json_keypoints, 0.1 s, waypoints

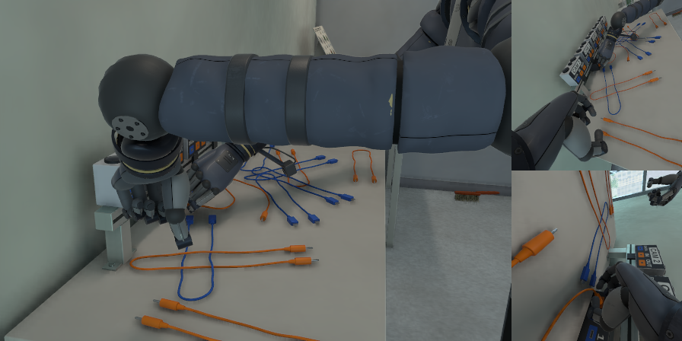R 577 87 19, 66 -2 -75, 3 100 0, 6, tips 18 32 107, 18 62 108, 7 44 71, -10 40 65, -21 39 59. L 456 447 135, -13 -11 -98, -57 82 -2, 16, tips 17 -25 106, 17 -69 108, 7 -44 74, -10 -40 66, -21 -39 59. Base. Camera 237 956 397, 23 -92 -31, -97 -24 1
{"right": {"points": [497.9, 89.4, 109.4, 576.3, 74.0, 19.0, 577.1, 100.0, 19.0], "thumb": [17.5, 32.0, 106.5], "index": [17.8, 62.3, 107.7], "middle": [6.6, 43.8, 70.5], "ring": [-9.6, 40.2, 65.1], "little": [-21.1, 39.4, 58.7]}, "left": {"points": [471.1, 460.6, 253.5, 445.2, 461.6, 135.0, 465.8, 432.3, 135.7], "thumb": [17.0, -25.4, 106.0], "index": [17.4, -68.7, 108.0], "middle": [6.6, -43.9, 74.0], "ring": [-9.5, -40.3, 65.8], "little": [-21.3, -38.6, 59.2]}, "base": [0.0, 0.0, 0.000]}

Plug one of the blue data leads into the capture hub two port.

{"right": {"points": [496.8, 89.2, 108.7, 576.6, 73.8, 19.4, 577.3, 100.3, 19.4], "thumb": [17.6, 31.7, 106.4], "index": [17.6, 62.5, 107.3], "middle": [6.6, 43.0, 73.9], "ring": [-9.6, 40.1, 65.7], "little": [-20.8, 39.5, 58.6]}, "left": {"points": [471.5, 460.0, 253.5, 444.9, 460.7, 135.1, 465.6, 431.2, 135.7], "thumb": [16.9, -25.3, 106.0], "index": [17.4, -68.7, 107.9], "middle": [6.6, -43.9, 74.1], "ring": [-9.6, -39.4, 65.2], "little": [-21.2, -38.6, 59.3]}, "base": [0.4, 0.0, -0.001]}
